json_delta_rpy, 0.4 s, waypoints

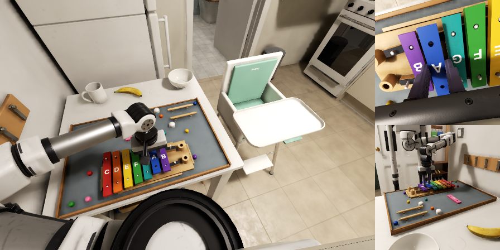R 550 76 85, 0 1 -100, -16 99 1, 27. Base. Camera 244 -11 645, 61 -9 -79, -14 -99 0

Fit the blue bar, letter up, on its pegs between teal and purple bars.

{"arm": {"position": {"x": -0.1, "y": -0.3, "z": -12.1}, "grip": 0.00}, "base": {"forward": -0.1, "left": 0.0, "turn_left": 0.0}}
